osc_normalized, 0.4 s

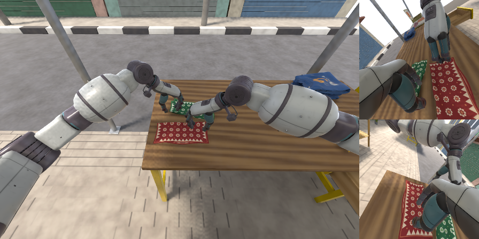R 621 -88 905, 0 0 -100, 38 93 0, 38, tips 21 29 153, 30 87 155, 6 88 155. L 740 42 907, 1 1 -100, -36 93 0, 40, tips 21 -28 153, 30 -88 155, 6 -88 155. Base. Head 0 48. Camera 205 0 1416, 67 0 -74, 0 -100 0

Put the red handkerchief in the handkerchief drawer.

[-0.058, 0.290, -0.086, -0.007, -0.027, 0.347, 0.39, 0.000, 0.000, 0.000, 0.000, 0.000, 0.000, 0.000, 0.000, 0.000, -0.131, -0.186, -0.094, -0.011, 0.040, -0.358, 0.39, 0.000, -0.001, -0.005, 0.000, 0.008, 0.000, 0.000, 0.007, 0.000, 0.000, 0.000, 0.000, 0.000, 0.000]
